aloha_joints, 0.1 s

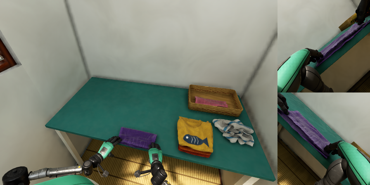R joints 64 58 -54 131 23 -59 54, 569 -106 799, 39 13 -91, 86 30 41, 96, tips 15 -13 123, 21 106 124, 4 107 125, -13 107 122, -28 104 102. L joints 68 70 -73 135 -14 -48 86, 565 134 781, 62 -17 -77, -74 21 -64, 96, tips 15 12 123, 21 -106 124, 4 -106 125, -13 -107 122, -27 -101 104. Torso joints 98. Base. Camera 141 -189 1651, 74 25 -62, 30 -95 -4
[1.183, 1.215, -1.277, 2.348, -0.241, -0.841, 1.507, 1.00, 0.015, 0.012, 0.123, 0.021, -0.106, 0.124, 0.004, -0.106, 0.125, -0.013, -0.107, 0.122, -0.027, -0.101, 0.104, 1.117, 1.005, -0.939, 2.291, 0.406, -1.035, 0.936, 1.00, 0.015, -0.013, 0.123, 0.021, 0.106, 0.124, 0.004, 0.107, 0.125, -0.013, 0.107, 0.122, -0.028, 0.104, 0.102, 0.098, 0.000, 0.000, 0.000]

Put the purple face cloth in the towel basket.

[1.142, 1.225, -1.273, 2.343, -0.352, -0.819, 1.574, 1.00, 0.016, 0.013, 0.123, 0.021, -0.106, 0.124, 0.004, -0.105, 0.125, -0.013, -0.107, 0.122, -0.028, -0.104, 0.102, 1.037, 1.033, -0.933, 2.326, 0.257, -0.966, 1.016, 1.00, 0.015, -0.013, 0.123, 0.021, 0.105, 0.125, 0.004, 0.106, 0.125, -0.013, 0.107, 0.122, -0.028, 0.104, 0.102, 0.098, 0.000, 0.000, 0.000]
